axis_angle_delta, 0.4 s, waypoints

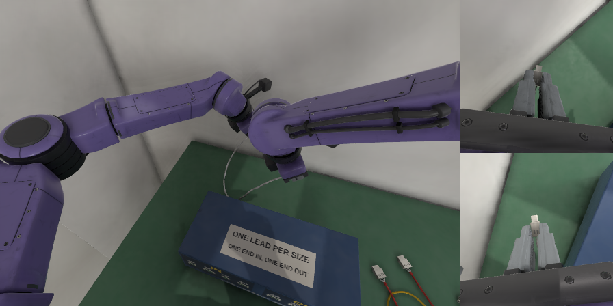R 454 -129 193, 24 -40 -89, -96 -23 -16, 11. L 613 -49 179, 33 -50 -80, -91 -40 -12, 11. Base. Camera 128 6 611, 67 5 -74, 8 -100 0

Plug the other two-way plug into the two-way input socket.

right position: -1.2 -1.4 5.3; rotation: -0.09 0.01 1.00 18.8; gripper: 0.0
left position: -0.7 5.1 6.2; rotation: -0.03 0.05 1.00 16.2; gripper: 0.0
base: 0.0 0.0 0.0
